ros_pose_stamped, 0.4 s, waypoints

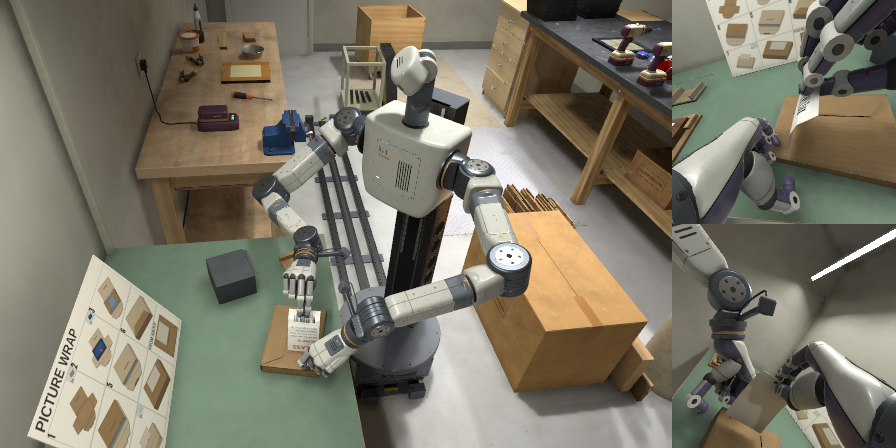R 642 109 1016, 66 49 -57, 46 34 82, 0, tips 15 42 124, 24 53 125, 7 53 124, -10 42 56, -22 41 51. L 654 178 905, -16 -27 -95, -94 34 7, 30, tips 16 -16 107, 16 -78 108, 6 -44 74, -10 -41 66, -21 -39 60. Camera 1162 614 1900, -60 -48 -64, -65 76 4
right_pose: {position: {x: 0.6425, y: 0.1092, z: 1.0158}, orientation: {x: 0.400, y: 0.791, z: 0.413, w: 0.209}}
right_gripper: {position: 0.0000}
right_thumb: {thumb_x: 0.0149, thumb_y: 0.0423, thumb_z: 0.1236}
right_index: {index_x: 0.0239, index_y: 0.0530, index_z: 0.1252}
right_middle: {middle_x: 0.0066, middle_y: 0.0526, middle_z: 0.1244}
right_ring: {ring_x: -0.0100, ring_y: 0.0424, ring_z: 0.0561}
right_little: {little_x: -0.0218, little_y: 0.0414, little_z: 0.0507}
left_pose: {position: {x: 0.6542, y: 0.1780, z: 0.9048}, orientation: {x: 0.572, y: -0.805, z: 0.063, w: 0.146}}
left_gripper: {position: 0.0305}
left_thumb: {thumb_x: 0.0156, thumb_y: -0.0155, thumb_z: 0.1070}
left_index: {index_x: 0.0158, index_y: -0.0783, index_z: 0.1076}
left_middle: {middle_x: 0.0064, middle_y: -0.0437, middle_z: 0.0740}
left_ring: {ring_x: -0.0103, ring_y: -0.0406, ring_z: 0.0659}
left_little: {little_x: -0.0215, little_y: -0.0387, little_z: 0.0599}

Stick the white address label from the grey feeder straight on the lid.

right_pose: {position: {x: 0.6486, y: 0.1128, z: 1.0072}, orientation: {x: 0.412, y: 0.785, z: 0.410, w: 0.216}}
right_thumb: {thumb_x: 0.0156, thumb_y: 0.0576, thumb_z: 0.1176}
right_index: {index_x: 0.0220, index_y: 0.0466, index_z: 0.1224}
right_middle: {middle_x: 0.0057, middle_y: 0.0458, middle_z: 0.1214}
right_ring: {ring_x: -0.0101, ring_y: 0.0426, ring_z: 0.0559}
right_little: {little_x: -0.0212, little_y: 0.0410, little_z: 0.0516}
left_pose: {position: {x: 0.6540, y: 0.1784, z: 0.9014}, orientation: {x: 0.572, y: -0.805, z: 0.059, w: 0.148}}
left_gripper: {position: 0.0326}
left_thumb: {thumb_x: 0.0156, thumb_y: -0.0149, thumb_z: 0.1065}
left_index: {index_x: 0.0149, index_y: -0.0830, index_z: 0.1094}
left_middle: {middle_x: 0.0064, middle_y: -0.0437, middle_z: 0.0741}
left_ring: {ring_x: -0.0104, ring_y: -0.0406, ring_z: 0.0660}
left_little: {little_x: -0.0209, little_y: -0.0387, little_z: 0.0601}
